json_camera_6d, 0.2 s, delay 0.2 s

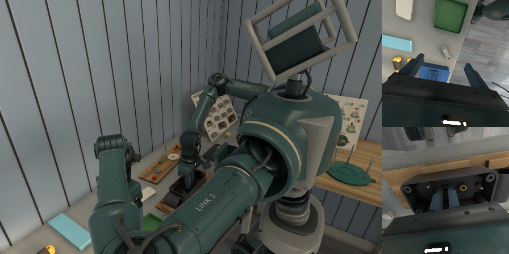R -5 239 915, 0 91 42, -46 37 -80, 14. L -178 236 583, 0 90 43, 85 23 -48, 99. Base. Camera 1494, 1 -90 -43
{"right": {"position": [-0.005, 0.239, 0.915], "rotation": [0.886, 0.199, -0.420, -0.464, 0.374, -0.803], "gripper": 0.014}, "left": {"position": [-0.178, 0.236, 0.583], "rotation": [0.532, -0.362, 0.765, 0.847, 0.231, -0.479], "gripper": 0.099}, "base": [0.000, 0.000, 0.000]}

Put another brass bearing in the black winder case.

{"right": {"position": [-0.005, 0.239, 0.915], "rotation": [0.886, 0.197, -0.421, -0.465, 0.374, -0.803], "gripper": 0.030}, "left": {"position": [-0.178, 0.236, 0.584], "rotation": [0.532, -0.362, 0.765, 0.847, 0.231, -0.480], "gripper": 0.099}, "base": [0.000, 0.000, 0.000]}
